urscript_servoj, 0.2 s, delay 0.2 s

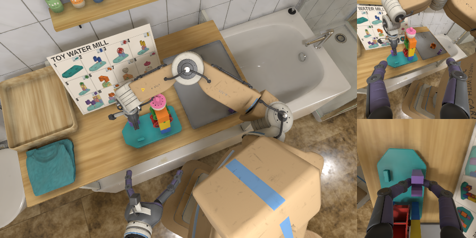R joints 108 8 -126 71 -58 24 -161, 498 -163 920, 7 5 -100, 73 -68 2, 15, tips 0 -15 145, 0 16 146. L joints 98 32 -40 144 -74 5 -115, 275 15 1214, 25 -82 -52, -89 -40 21, 126, tips 0 75 146, 0 -74 147. Torso joints 505. Base. Camera 185 41 1880, 14 -29 -95, -90 -43 0
servoj([1.8840, 0.1363, -2.1996, 1.2325, -1.0118, 0.4135, -2.8142]) # right
rq_move(225) # right
set_thumb([0.000, -0.015, 0.145]) # right
set_index([0.000, 0.016, 0.146]) # right
servoj([1.7179, 0.5558, -0.7002, 2.5055, -1.2862, 0.0911, -2.0099]) # left
rq_move(0) # left
set_thumb([0.000, 0.075, 0.146]) # left
set_index([0.000, -0.074, 0.147]) # left
set_torso([0.505])
set_base([0.000, 0.000, 0.0000])

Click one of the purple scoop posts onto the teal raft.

servoj([1.8624, 0.1342, -2.2062, 1.2240, -0.9976, 0.4004, -2.8156]) # right
rq_move(255) # right
set_thumb([0.000, 0.016, 0.126]) # right
set_index([0.000, -0.029, 0.115]) # right
set_base([0.000, 0.000, -0.0004])
